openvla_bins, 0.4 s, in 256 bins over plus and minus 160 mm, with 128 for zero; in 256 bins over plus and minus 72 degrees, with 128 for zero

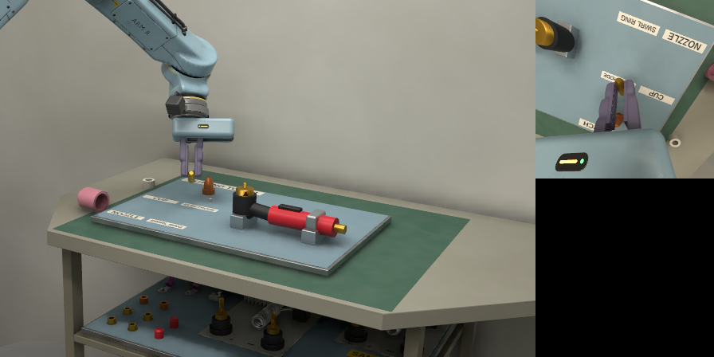R -134 -15 1334, 1 97 -23, -100 -1 -8, 11. Camera 443, 4 -96 -28

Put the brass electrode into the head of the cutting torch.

172 122 89 78 102 107 0
